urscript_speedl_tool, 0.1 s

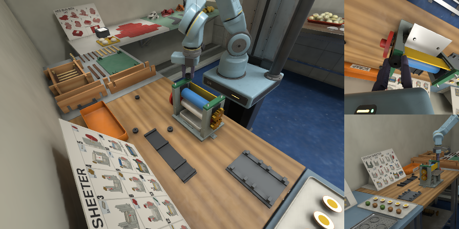R 57 341 575, -1 100 1, 95 2 -31, 23. Base. Camera 539, -4 70 71, 100 6 0

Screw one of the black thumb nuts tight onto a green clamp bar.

speedl(in_tool([-0.025, -0.003, -0.002, 0.04, 0.02, 2.20]), a=5)
rq_move(255)
set_base([0.000, 0.000, 0.00])
